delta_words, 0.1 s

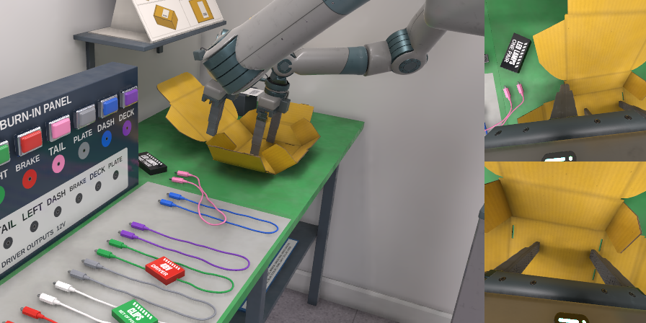R 102 613 1511, -12 99 5, 39 0 92, 127. L -46 539 1421, -15 96 25, 39 -18 90, 0. Base. Camera 629, 3 40 91, 100 -7 0

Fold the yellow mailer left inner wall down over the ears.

R right 2 down 15 tipaway 2 tipright 1 open 1 L right 34 down 3 near 15 tipleft 1 B500500500
